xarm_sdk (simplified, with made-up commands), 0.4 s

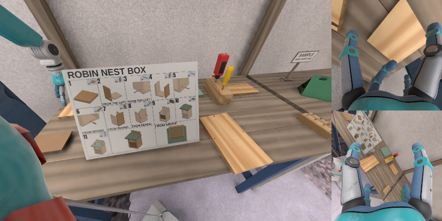R 398 -326 1435, 27 85 -46, 94 -34 -6, 126, tips 0 -73 123, 72 0 123, 0 72 123, -72 0 123. L 265 716 915, 0 0 -100, -71 -70 0, 63, tips 0 92 111, 78 0 121, 0 16 96, -78 0 121. Base. Head 35 42. Camera 144 48 1245, 61 43 -67, 57 -82 0
right.set_servo_cartesian([397.6, -326.1, 1435.2, -172.0, -62.6, 63.1])
right.set_gripper_position(850)
right.move_thumb(0.0, -72.6, 123.2)
right.move_index(72.4, 0.0, 123.3)
right.move_middle(0.0, 72.4, 123.3)
right.move_ring(-72.4, 0.0, 123.3)
left.set_servo_cartesian([265.0, 715.8, 915.4, -180.0, -0.1, -45.6])
left.set_gripper_position(426)
left.move_thumb(0.0, 92.3, 110.8)
left.move_index(77.8, 0.0, 121.0)
left.move_middle(0.0, 15.7, 96.1)
left.move_ring(-77.7, 0.0, 121.1)
base.move(0.0, 0.0, 0.0)
head.move(35.1, 42.2)

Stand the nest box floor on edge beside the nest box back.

right.set_servo_cartesian([397.9, -326.1, 1435.1, -172.1, -62.6, 63.2])
right.move_thumb(0.0, -72.5, 123.2)
right.move_ring(-72.3, 0.0, 123.3)
left.set_servo_cartesian([265.8, 715.7, 886.7, -179.5, -0.2, -45.1])
left.set_gripper_position(410)
left.move_thumb(0.0, 92.7, 110.4)
left.move_index(77.7, 0.0, 121.2)
left.move_middle(0.0, 18.0, 80.3)
left.move_ring(-78.0, 0.0, 120.9)
base.move(-0.1, 0.0, 0.0)
head.move(35.0, 42.2)
